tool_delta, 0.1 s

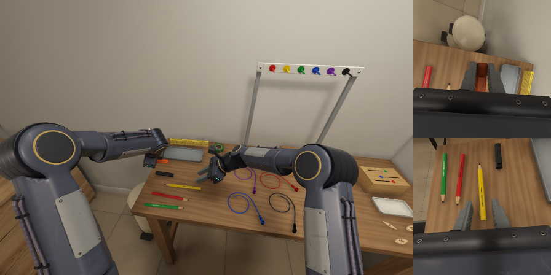R -29 619 495, -73 67 10, 14 0 99, 32. L -253 571 550, -36 84 41, 6 -42 91, 18. Camera 709, 0 63 78, 100 0 0

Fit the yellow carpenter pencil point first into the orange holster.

R497500504 L500500500500500500482
